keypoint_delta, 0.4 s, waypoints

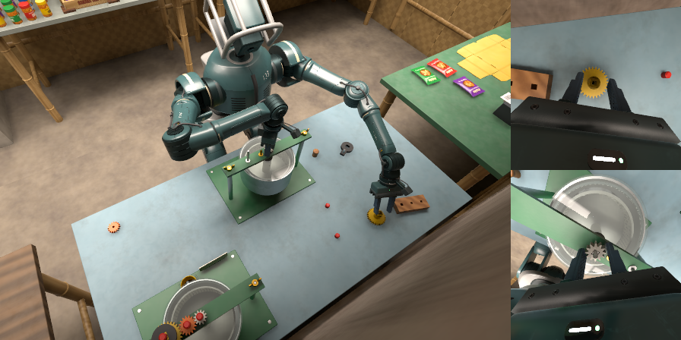R 86 821 633, -1 100 0, -24 0 -97, 38. L 544 991 477, 7 87 -50, -99 0 -15, 44. Base. Camera 1061, 4 84 55, 100 -5 0

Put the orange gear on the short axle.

R500490500502500507498500493 L500500500
